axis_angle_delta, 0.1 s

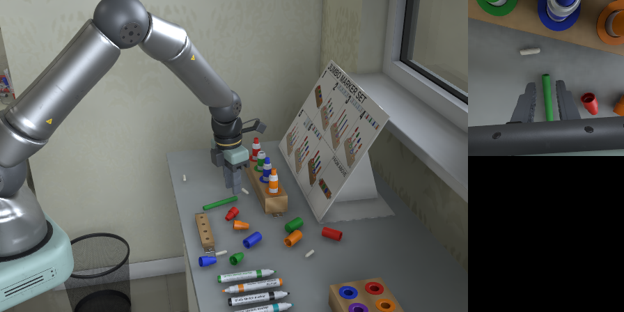R 564 -85 44, 7 -1 -100, -17 -99 0, 25. Base. Camera -209 -1051 763, 56 69 -46, 77 -64 -2

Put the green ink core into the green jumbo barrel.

position: 0.0 0.0 -0.4
base: 0.0 0.0 0.0
